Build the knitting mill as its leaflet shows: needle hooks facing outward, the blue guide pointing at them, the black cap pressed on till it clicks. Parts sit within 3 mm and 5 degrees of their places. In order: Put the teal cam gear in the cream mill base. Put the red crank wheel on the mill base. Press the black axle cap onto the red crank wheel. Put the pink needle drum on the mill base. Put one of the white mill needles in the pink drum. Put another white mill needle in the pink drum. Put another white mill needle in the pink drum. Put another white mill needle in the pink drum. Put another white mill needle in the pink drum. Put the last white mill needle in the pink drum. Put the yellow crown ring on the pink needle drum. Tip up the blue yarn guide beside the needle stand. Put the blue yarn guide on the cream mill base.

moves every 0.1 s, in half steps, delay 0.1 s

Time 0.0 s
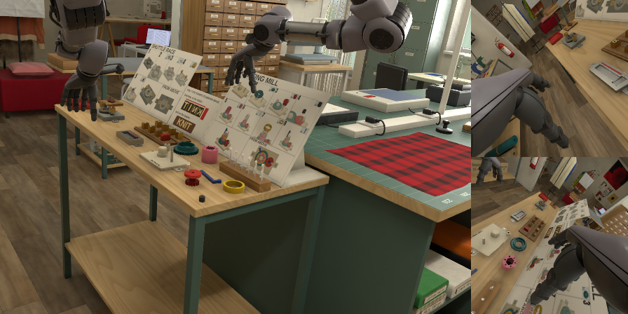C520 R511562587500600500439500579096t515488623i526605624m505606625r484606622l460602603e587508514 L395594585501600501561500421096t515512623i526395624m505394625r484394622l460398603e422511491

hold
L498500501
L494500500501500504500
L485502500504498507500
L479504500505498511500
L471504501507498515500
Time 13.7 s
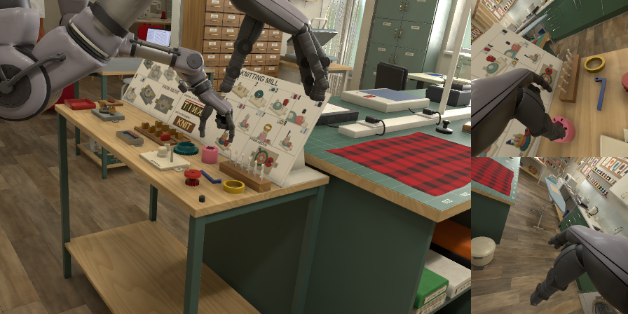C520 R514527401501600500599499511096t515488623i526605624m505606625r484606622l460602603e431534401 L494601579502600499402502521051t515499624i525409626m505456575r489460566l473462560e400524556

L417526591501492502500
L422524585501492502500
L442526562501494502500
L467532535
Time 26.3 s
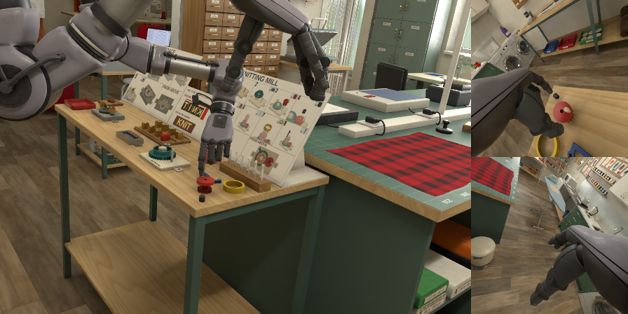C520 R514527401501600500599499511096t515488623i526605624m505606625r484606622l460602603e431534401 L492606526499600500513500599044t515494625i524414625m505456575r489460566l473463559e428530526

L497528499
L502528499
L502526499
L500520500
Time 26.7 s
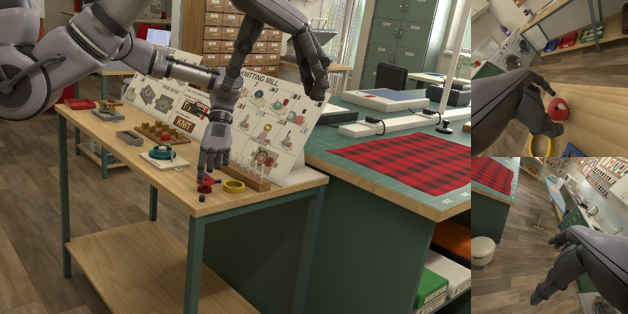C520 R514527401501600500599499511096t515488623i526605624m505606625r484606622l460602603e431534401 L492612526500600500512500599044t515494625i524414625m505456575r489460566l473463559e431530526

L497512499
L500506500
hold
hold
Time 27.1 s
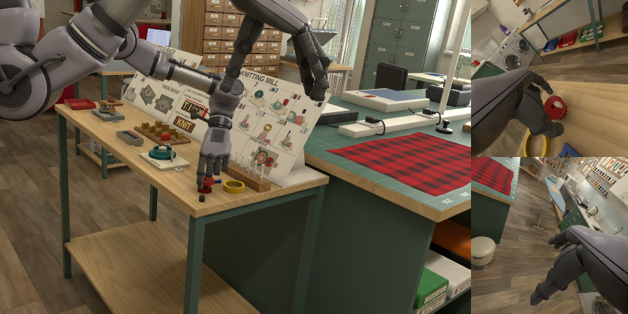C520 R514527401501600500599499511096t515488623i526605624m505606625r484606622l460602603e431534401 L492615526500600500512500599044t515494625i524414625m505456575r489460566l473463559e433529526

Li500503500
Lt500497500i499506500
hold
Lt500497500i499505500
Lt500498500i499505500
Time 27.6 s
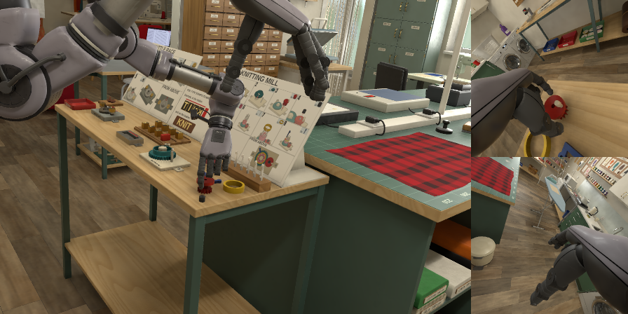C520 R514527401501600500599499511096t515488623i526605624m505606625r484606622l460602603e431534401 L492615526500600500512500599039t515492625i524419625m505456575r489460566l473463559e433529526

Lt500498500i499505500
Lt500498500i499505500
Lt500497500i500504500
Lt500496500i500504500
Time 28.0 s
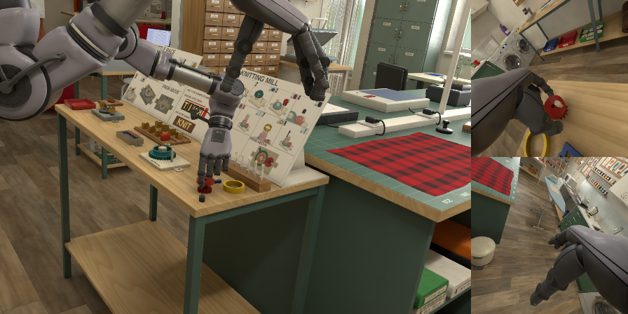C520 R514527401501600500599499511096t515488623i526605624m505606625r484606622l460602603e431534401 L492615526500600500512500599034t515490625i523424625m505456575r489460566l473463559e433529526

Lt500496500i500504500
Lt500496500i500504500
Li500503500m500500499
Lt501490499i500509498m500500497r500499498l500500499
Lt501484498i499515496r500500497l500500497
Lt502483497i499516495m500500497r500500497
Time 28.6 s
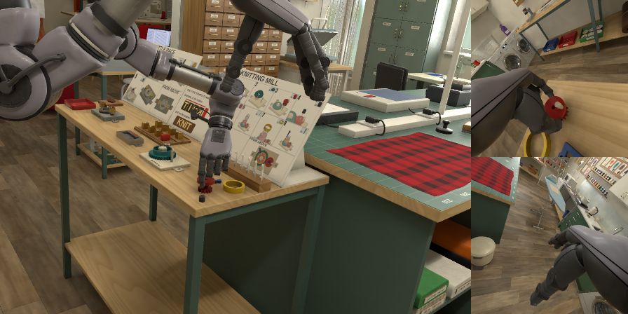C520 R514527401501600500599499511096t515488623i526605624m505606625r484606622l460602603e431534401 L492615526500600500512500599029t515486625i523428626m505456573r489460565l473463559e433529526

Lt502481497i499518495m500500497r500500497
Lm500500497r500500497l500500498
Lm500500497r500500497l500500498
Lm500500497r500500497l500500498
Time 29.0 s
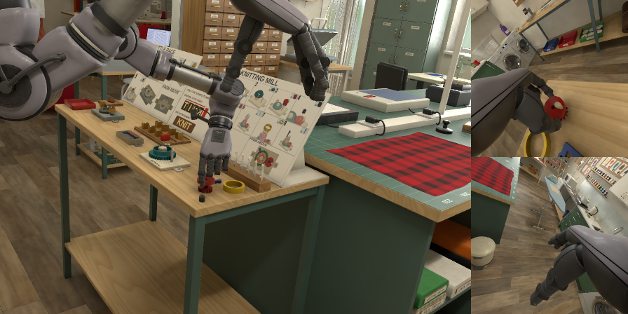C520 R514527401501600500599499511096t515488623i526605624m505606625r484606622l460602603e431534401 L492615526500600500512500599027t514485624i523430625m505456569r489460561l473463556e433529526

L500498500m500500497r500499497l500499498
L498486501500498500500
L497474503500492500500m500500497r500499498l500499498
L491472511501480502500
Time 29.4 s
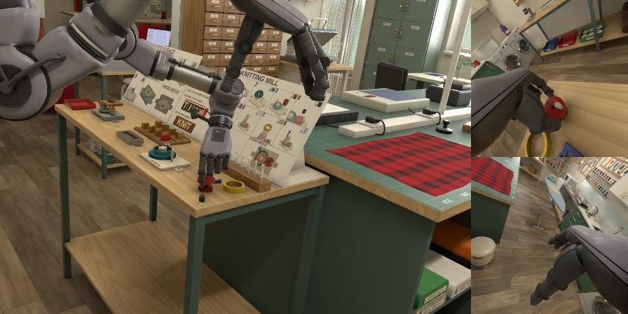C520 R515527401501600500599499511096t515488623i526605624m505606625r484606622l460602603e431534401 L492614526500600500511500599027t514485624i523430625m505456566r488459558l473462553e432529526

L486476521500464500500
L478480532500444500500m500499498r500499499l500499499
L472482538500428500500
L471484540499418498500
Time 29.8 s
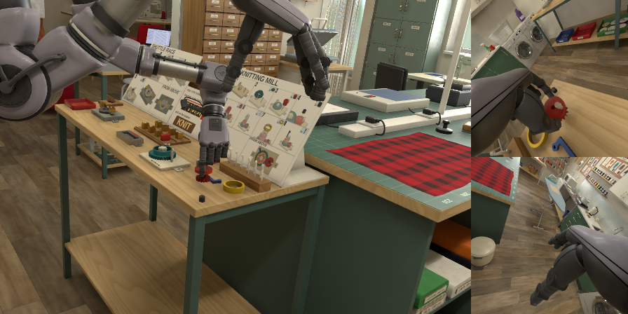C520 R515527401501600500599499511096t515488623i526605624m505606625r484606622l460602603e431534401 L489609530500600501485499599027t514485624i523430625m505456563r488458556l473461552e418532531

L469482543499416498500
L469482543499416498500
L469482543501414497500
L469482543501414497500
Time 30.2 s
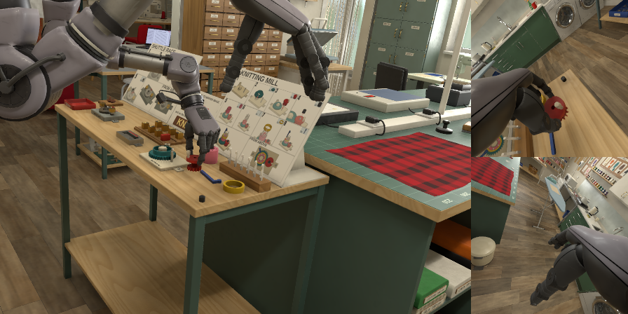C520 R514527401501600500599499511096t515488623i526605624m505606625r484606622l460602603e431534400 L483604539499600500430499572028t514485624i523430625m505455562r488458556l472460551e395531537

L469482543501416496500
L471482542501418497500t504481497r500499500l500499499
L469482543501416497500
L471482542501416497500
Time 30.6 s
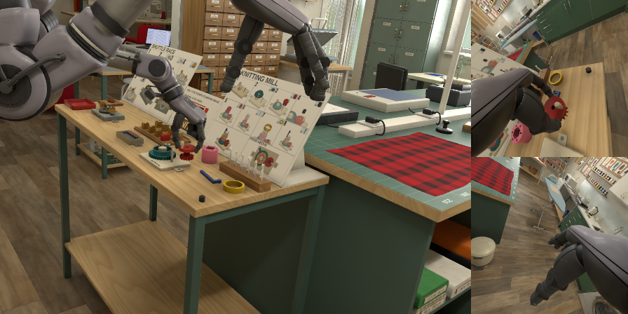C520 R514527401501600500599499511096t515488623i526605624m505606625r484606622l460602603e431534401 L476600549499600500401499516028t514485624i523430625m505455562r488458556l472460551e378529535

L469482543502416499500
L471484540502418499500
L471484542502414499500
L471482542504416501500
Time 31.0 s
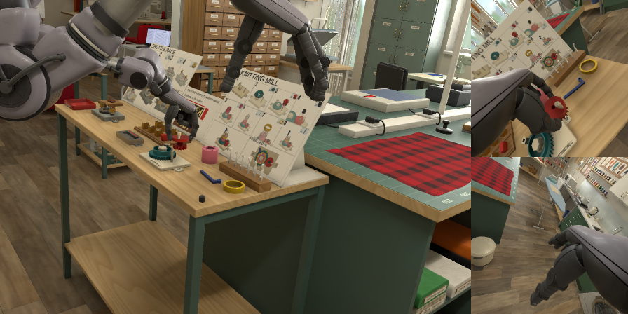C520 R514527401501600500599499511096t515488623i526605624m505606625r484606622l460602603e431534401 L470596558500600499411499455028t515485624i523429625m505455562r488457556l472460550e372528529

L471484542504418501500
L476498537503428501500
L482514529503444501500
L490530516503470501500
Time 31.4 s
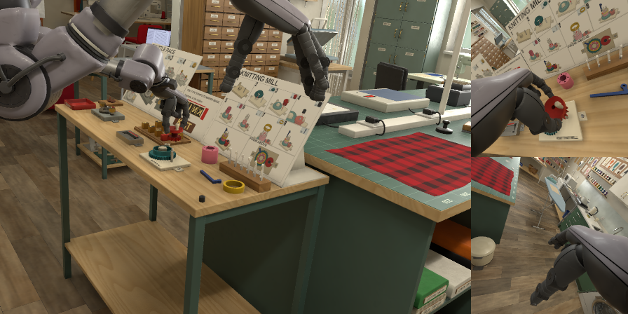C520 R514527401501600500599499511096t515488623i526605624m505606625r484606622l460602603e431534401 L464594567501600499451500413028t515485624i523429625m505455562r488457556l472460550e374529526

L495538506501490502500
L498528501
L500514500
L500506500
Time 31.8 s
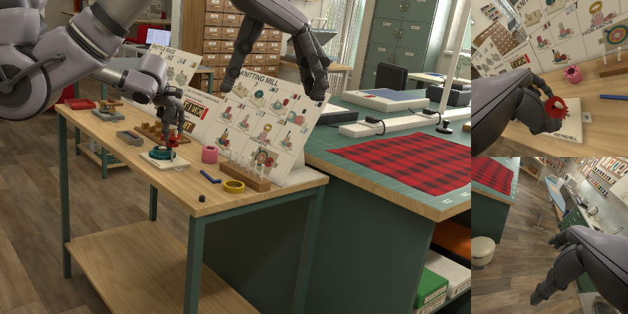C520 R514527401501600500599499511096t515488623i526605624m505606625r484606622l460602603e431534401 L462600569500600500464500407028t515485624i523429625m505455562r488457556l472460550e377530525

hold
hold
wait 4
L501506504499502498500
L502512506497506499500
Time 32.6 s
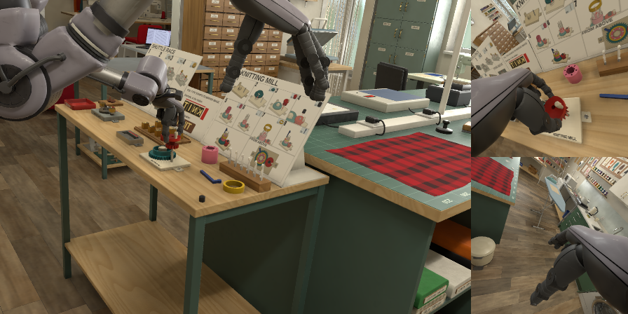C520 R514527401501600500599499511096t515488623i526605624m505606625r484606622l460602603e431534401 L462601569500600500463500407028t515485624i523429625m505455562r488457556l472460550e377530525

L499518504
L501520502
L502526499
L500530500
